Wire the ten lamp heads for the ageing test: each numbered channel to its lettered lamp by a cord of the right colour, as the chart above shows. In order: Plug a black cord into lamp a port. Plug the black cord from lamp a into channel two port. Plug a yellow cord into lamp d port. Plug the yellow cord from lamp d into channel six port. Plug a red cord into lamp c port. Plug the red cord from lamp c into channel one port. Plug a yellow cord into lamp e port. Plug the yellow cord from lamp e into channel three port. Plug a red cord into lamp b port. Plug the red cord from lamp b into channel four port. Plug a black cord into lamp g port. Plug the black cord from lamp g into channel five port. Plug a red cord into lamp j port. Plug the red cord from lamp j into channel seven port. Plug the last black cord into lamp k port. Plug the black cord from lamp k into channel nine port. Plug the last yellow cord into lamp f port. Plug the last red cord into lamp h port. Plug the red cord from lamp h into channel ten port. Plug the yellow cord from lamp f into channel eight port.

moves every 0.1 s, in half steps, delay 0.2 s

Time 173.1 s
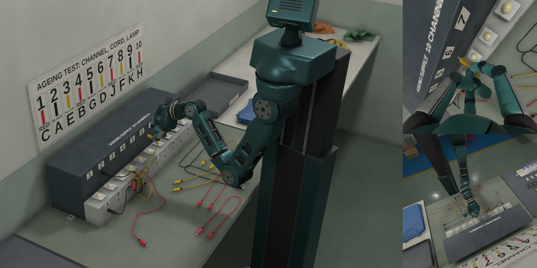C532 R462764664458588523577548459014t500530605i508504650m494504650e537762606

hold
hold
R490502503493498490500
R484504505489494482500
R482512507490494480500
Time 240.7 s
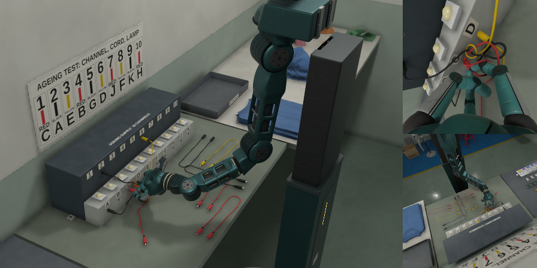C532 R449793617433564537556576468018t500530606i510506650m491505649e551736608

hold
hold
R492500504
R488500506
R484500508
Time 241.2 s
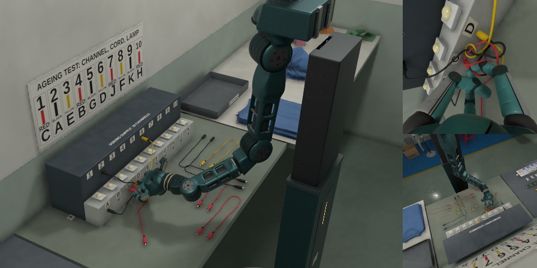C532 R449793617433564538556577468017t500529605i510506650m491505649e551736608

R483500510
R483498510t500501502
Rt500500499
R492500504
R500500500
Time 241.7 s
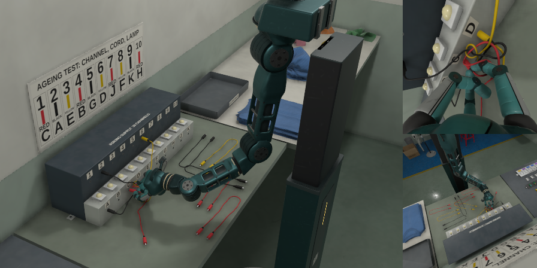C532 R449793617433565537556576468017t500529605i510506650m492505649e551736607

R500502500
Rt500500501
hold
hold
Rt500501502i507504499m494504499
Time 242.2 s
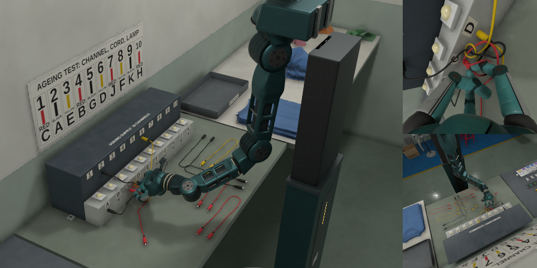C532 R449793617433564538556577468017t500529604i510506650m492505649e551736608

Ri508505499m492505499
hold
Rt500499498i507504500m491505500
Ri501501502m497502502
Ri499499503m500500503
